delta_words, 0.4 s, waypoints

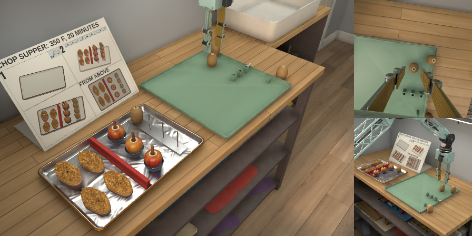R 143 616 1194, 0 100 -1, 70 1 72, 58. Camera 728, -1 65 76, 100 1 0

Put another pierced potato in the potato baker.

R down 61 away 3 tipaway 1
